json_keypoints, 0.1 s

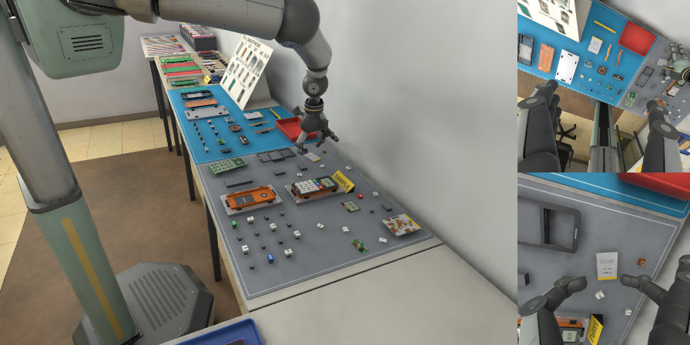R 619 -294 37, 8 0 -100, 100 -5 8, 44, tips 0 -32 129, 23 102 129, 0 30 131, -23 101 130. L 595 52 429, 0 0 -100, 0 -100 0, 126, tips 0 76 145, 23 -74 147, 0 -74 147, -23 -74 147. Base. Camera -113 -866 557, 54 63 -56, 76 -65 0
{"right": {"points": [609.6, -293.3, 156.3, 587.0, -292.0, 34.2, 650.8, -295.3, 39.1], "thumb": [0.0, -31.9, 129.2], "index": [23.0, 102.3, 129.3], "middle": [0.0, 29.9, 130.8], "ring": [-23.0, 101.5, 130.2]}, "left": {"points": [595.6, 51.4, 549.4, 595.5, -21.4, 429.3, 595.4, 124.7, 429.6], "thumb": [0.0, 75.7, 144.9], "index": [23.0, -74.0, 146.6], "middle": [0.0, -74.0, 146.6], "ring": [-23.0, -74.0, 146.6]}, "base": [0.0, 0.0, 0.000]}

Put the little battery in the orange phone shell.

{"right": {"points": [616.0, -292.1, 139.2, 594.7, -289.9, 16.8, 658.5, -295.0, 22.5], "thumb": [0.0, -32.0, 129.8], "index": [23.0, 102.6, 129.5], "middle": [0.0, 30.4, 131.0], "ring": [-23.0, 102.6, 129.4]}, "left": {"points": [595.7, 51.5, 549.3, 595.4, -21.4, 429.1, 595.3, 124.7, 429.4]}}
